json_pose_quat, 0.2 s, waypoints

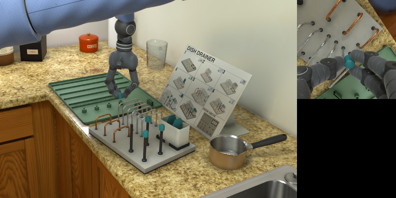R 647 -264 171, -1 4 -100, -40 91 4, 8, tips 0 -14 176, 15 16 178, -15 16 178. Base. Camera -488 -1189 839, 74 52 -43, 59 -81 4
{"arm": {"position": [0.647, -0.264, 0.171], "rotation": [0.001, 0.207, -0.978, -0.020], "gripper": 0.008, "thumb": [0.000, -0.014, 0.176], "index": [0.015, 0.016, 0.178], "middle": [-0.015, 0.016, 0.178]}, "base": [0.000, 0.000, 0.000]}

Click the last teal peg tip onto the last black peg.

{"arm": {"position": [0.618, -0.303, 0.182], "rotation": [0.004, 0.129, -0.991, -0.020], "gripper": 0.000, "thumb": [0.000, -0.007, 0.173], "index": [0.015, 0.011, 0.175], "middle": [-0.015, 0.010, 0.176]}}
